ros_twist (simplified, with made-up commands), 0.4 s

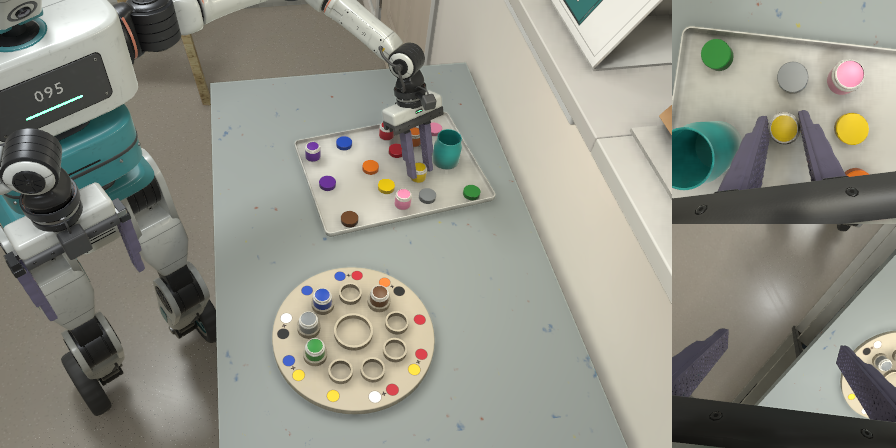R 466 -100 313, 0 0 -100, 0 100 0, 128. L 408 646 37, 34 -4 -94, -11 -99 0, 35. Camera 1108 -157 1123, -49 39 -78, 62 79 1

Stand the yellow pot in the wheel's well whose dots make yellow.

right_twist: {linear: {x: 0.000, y: 0.000, z: 0.000}, angular: {x: 0.00, y: 0.00, z: 0.00}}
right_gripper: {position: 0.128}
left_twist: {linear: {x: 0.000, y: 0.000, z: 0.032}, angular: {x: 0.00, y: 0.00, z: 0.00}}
left_gripper: {position: 0.029}
